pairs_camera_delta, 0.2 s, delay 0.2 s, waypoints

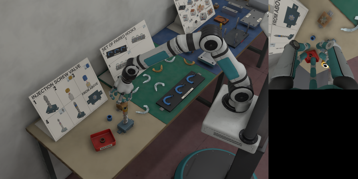R -87 45 1803, -31 64 71, 51 74 -44, 40, tips 0 -28 146, 26 -8 147, 16 22 146, -17 22 147, -27 -9 146. Base. Camera 1512, 0 -70 -72

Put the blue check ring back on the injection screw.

position x=-28 y=+20 z=+26 rotation rx=+2.0 ry=-4.5 rz=-2.6 grip=-1 thumb thumb_x=+0 thumb_y=+0 thumb_z=+0 index index_x=+0 index_y=+1 index_z=+0 middle middle_x=+0 middle_y=+0 middle_z=+0 ring ring_x=+0 ring_y=+0 ring_z=+0 little little_x=+0 little_y=+0 little_z=+0 | base forward=+0 left=-1 turn_left=+0.0
